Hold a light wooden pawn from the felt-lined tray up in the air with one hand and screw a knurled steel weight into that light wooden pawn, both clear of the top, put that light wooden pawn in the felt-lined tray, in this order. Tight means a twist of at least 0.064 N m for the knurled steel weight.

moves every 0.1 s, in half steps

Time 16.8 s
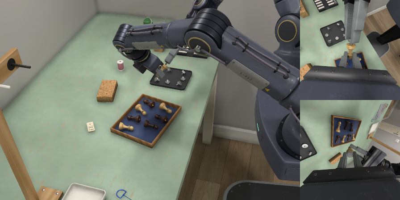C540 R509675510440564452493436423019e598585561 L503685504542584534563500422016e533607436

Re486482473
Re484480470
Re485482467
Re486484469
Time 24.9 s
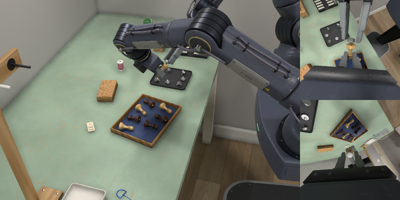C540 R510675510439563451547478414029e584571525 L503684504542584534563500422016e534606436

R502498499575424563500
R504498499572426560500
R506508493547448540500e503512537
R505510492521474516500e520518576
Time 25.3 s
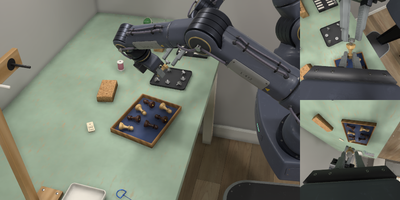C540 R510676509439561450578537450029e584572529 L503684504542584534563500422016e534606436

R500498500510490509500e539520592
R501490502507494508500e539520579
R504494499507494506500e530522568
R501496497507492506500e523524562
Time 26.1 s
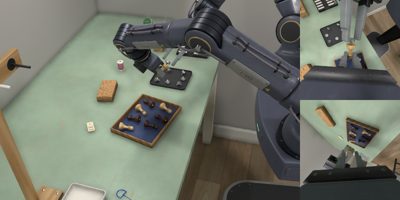C540 R510675510438561450579550464029e596581555 L503684505542584534563500422016e534606436

R501498497507494506500
R501498497507494506500e503512518
R501496497507492506500
R502498499507492506500
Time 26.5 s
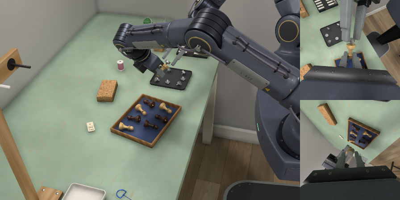C540 R510675510438561450578555470029e597583559 L503684505542584534563500422016e534606436

R503500497507494506500
R503500497507494506500
R501498497507494506500
R501496497507494506500
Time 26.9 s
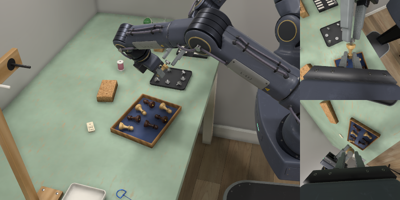C540 R510675510438560450577560476029e598585562 L503684505542584534563500422016e534606436

R501498497506494504500
R501500497506494504500
R501498497507492506500
R504498499507494506500
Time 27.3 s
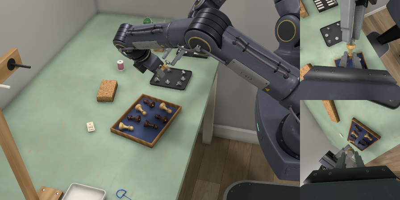C540 R510675510438560450575563483029e599587563 L503684504542584534563500422016e534606436

R503498497507492508500
R503500497526472522500
R501498497550450541492
R501498497547454538500
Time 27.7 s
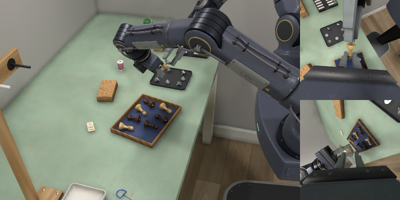C540 R510675510438560449564576511029e601592569 L503684505542584534563500422016e534606436

R501498497523476521500
R501498497
hold
R501498497500500500492
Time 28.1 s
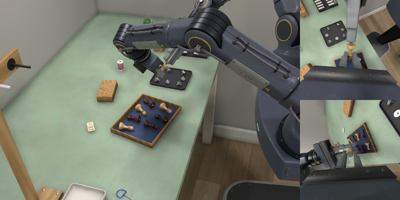C540 R510675510438559448555580525021e601594571 L503684504542584534563500422016e533606436

hold
hold
hold
R502498499481520484492
R502498499452550458500
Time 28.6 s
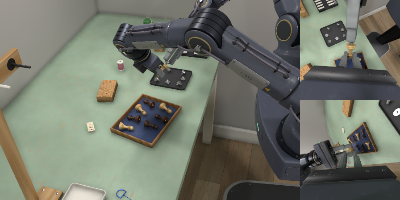C540 R510675510438559448560578518019e601594571 L503684505542584534563500423016e533606436

R501500497433568442500
R501500497426576436500
R502500499425576439500
R502498499427576438500
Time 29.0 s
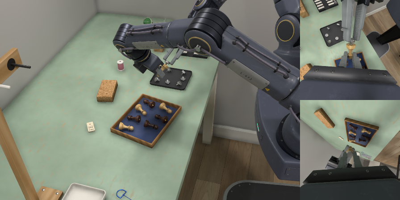C540 R510675510438560450577537449019e600588565 L503684504542584534563500423016e534606436

R504500499427574438500
R501498497427574438500
R503500497425576439500
R503498497427574438500
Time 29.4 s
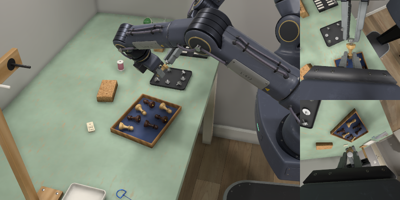C540 R510675510439562450538468413019e597582557 L503684504542584534563500422016e534606436

R503500497425576437500
R503498497425576437500
R503500497426576436500
R503498497425576437500
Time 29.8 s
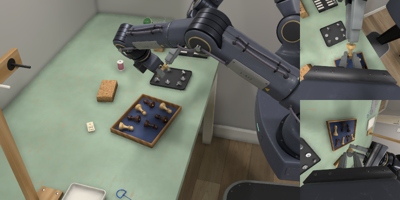C540 R510675510441563449469424442019e594578551 L503684504542584534563500422016e533606436

R503500497426576436500
R503500497424576435500
R503498497426574436500e493500492
R503498497427574438500
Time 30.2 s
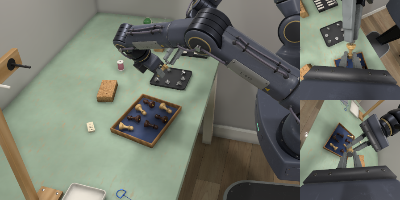C540 R510675510442562448422439514019e593577548 L503684504542584534563500422016e533607436

R503498497427574438500
R503500497425574437500
R501500497424576435500
R501498497426574436500
